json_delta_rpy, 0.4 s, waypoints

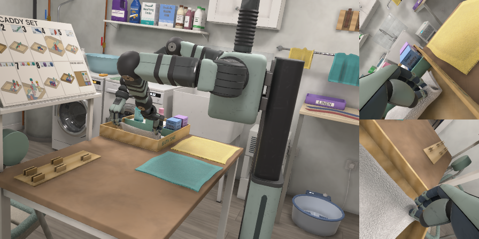R 576 -185 61, -2 -16 -99, 15 97 -17, 0, tips 15 36 103, 20 49 105, 4 47 105, -9 36 47. L 374 -156 58, -3 -16 -99, 16 97 -16, 0, tips 11 -37 102, 19 -48 105, 2 -48 104, -10 -44 103. Base. Camera -10 1123 480, 21 -94 -25, -96 -25 12

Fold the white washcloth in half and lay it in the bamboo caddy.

{"right": {"position": {"x": 2.0, "y": 11.7, "z": -13.6}, "thumb": {"thumb_x": 3.3, "thumb_y": 31.5, "thumb_z": -19.4}, "index": {"index_x": -4.0, "index_y": -19.2, "index_z": -9.0}, "middle": {"middle_x": -0.1, "middle_y": -18.1, "middle_z": -10.9}, "ring": {"ring_x": 0.0, "ring_y": 0.0, "ring_z": -0.1}}, "left": {"position": {"x": 1.9, "y": 11.9, "z": -13.6}, "thumb": {"thumb_x": 5.8, "thumb_y": -28.8, "thumb_z": -19.1}, "index": {"index_x": -2.5, "index_y": 21.2, "index_z": -10.6}, "middle": {"middle_x": 1.2, "middle_y": 9.7, "middle_z": -4.5}, "ring": {"ring_x": -0.7, "ring_y": -0.4, "ring_z": -0.6}}}
